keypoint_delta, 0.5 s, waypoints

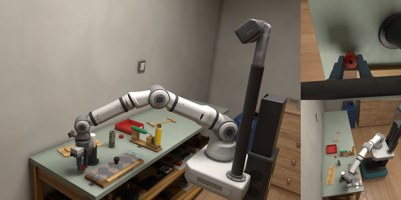R -275 725 1165, 0 100 0, 54 0 84, 28. Base. Camera 1564, 2 29 96, 100 -8 0

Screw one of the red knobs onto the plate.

R581457453525500497477500503 B500500500
